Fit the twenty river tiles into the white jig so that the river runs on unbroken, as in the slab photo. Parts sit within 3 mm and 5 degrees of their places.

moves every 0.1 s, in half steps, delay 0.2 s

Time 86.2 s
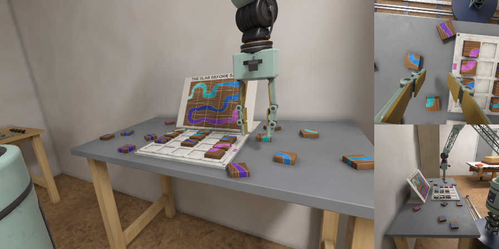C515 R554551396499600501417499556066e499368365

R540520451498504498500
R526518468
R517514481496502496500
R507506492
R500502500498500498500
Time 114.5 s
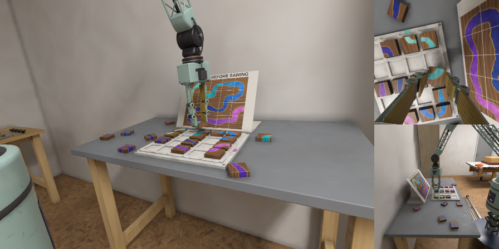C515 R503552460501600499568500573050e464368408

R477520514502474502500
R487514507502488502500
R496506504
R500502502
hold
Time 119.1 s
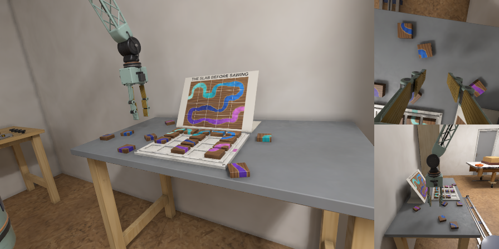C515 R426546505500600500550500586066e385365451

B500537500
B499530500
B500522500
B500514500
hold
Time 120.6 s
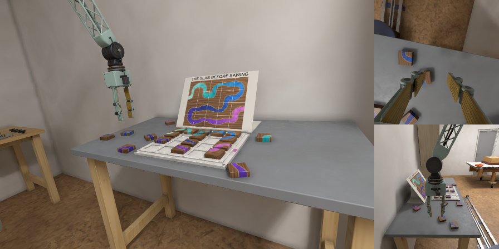C515 R407549510500600500541500591066e371365459

R507528462498484500500
R504514480
R501504492498498500500
hold
hold
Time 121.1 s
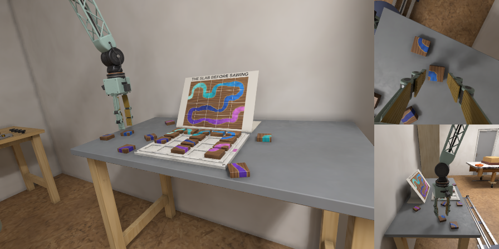C515 R409556499500600500525500597066e376366457

R500522502
R500542502
R500540502
R498520500500500500479
R500506500
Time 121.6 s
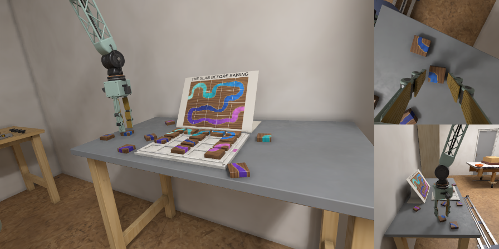C515 R409562499500600499524501597066e378371461

R500504500
R500502498
hold
hold
hold
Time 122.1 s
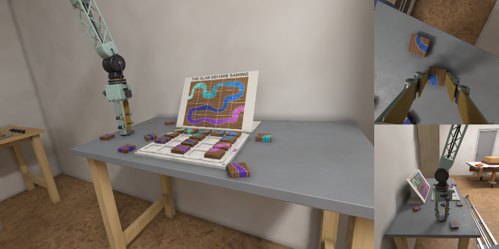C515 R409564499500600499524501597051e379372462

hold
R502482500502500498490
R504462496
R517448487500502500500
R534452478498504502500
R555462466498506502500
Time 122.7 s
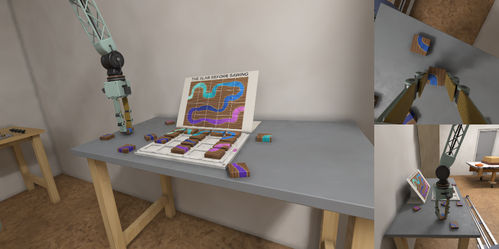C515 R410557498501600501525499597050e377367457

R569474457500506502500
R584488448500506500500
R593496443498506498500
R593500441498508498500
R593502441498508496500
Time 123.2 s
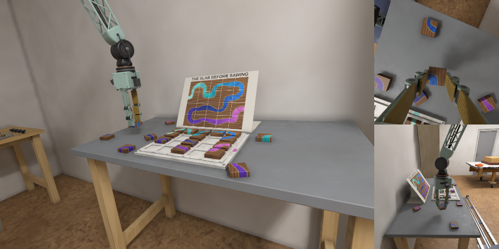C515 R430551486499600501530500595050e387365445

R593500439498506496500
R595500439498506496500
R595500441498506498500
R595500441498506498500
R595502441498508496500
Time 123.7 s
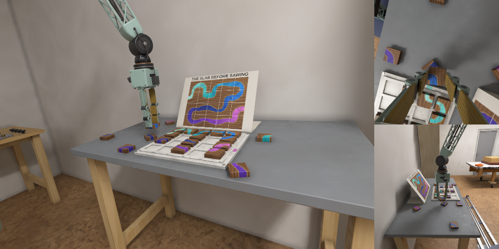C515 R456551470498600501536500593050e402369432

R593502441498508496500
R593500441498506496500
R595500441498506496500
R595502441498506496500
R595502441498506496500
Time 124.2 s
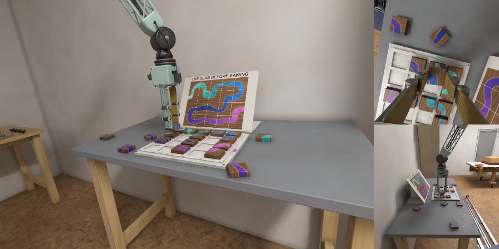C515 R482551454498600501542500591050e415375421

R593502439498508496500
R593502441498508496500
R586504446498506496500
R576508454498506496500
R559514464498506496500
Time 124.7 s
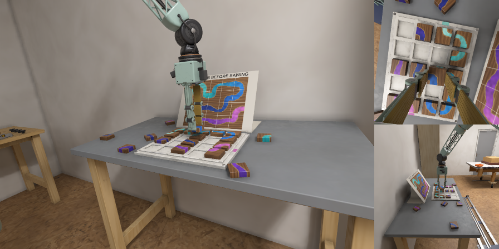C515 R507551438498600501548500588050e428385410

R542520475
R525520486498502496500
R513516493
R504508498
hold
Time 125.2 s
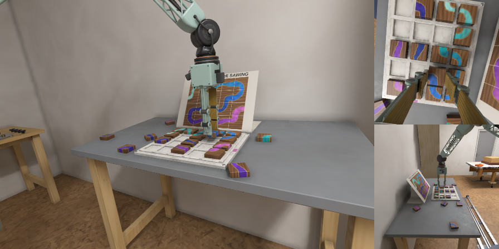C515 R517555432499600500551500586050e434392406

hold
hold
R498510500
R498522502
R500526502
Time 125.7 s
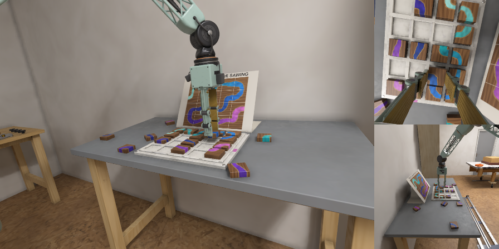C515 R517556432500600500550500586050e434392407

R500518500
R500512500
R498508500500500498510
R500504500500500500504
R500500500500500500500
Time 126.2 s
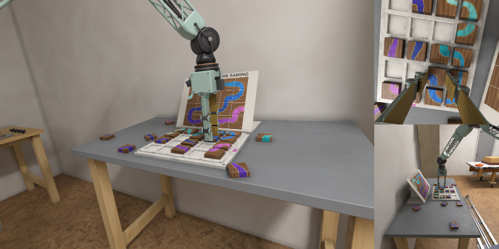C515 R517561432500600500550500586050e436394407

hold
hold
R500500500
hold
hold
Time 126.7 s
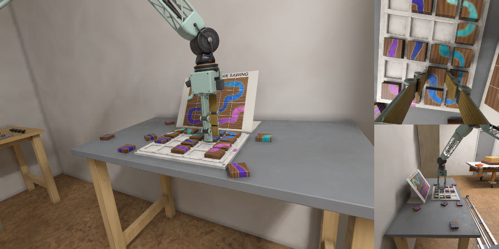C515 R517561432500600500550500586055e436394408

R500486500
R502472498500502500500
R516462497500516500500
R532464496500532500511
R552470496500550502500
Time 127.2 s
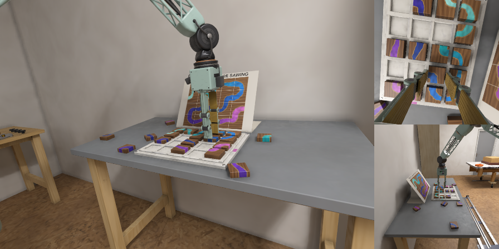C515 R518556432501600500555500584055e434392407

R569478495500562500500
R585492494500566500500
R591498495500566500500
R595504493500566498500
R595506491500568496500
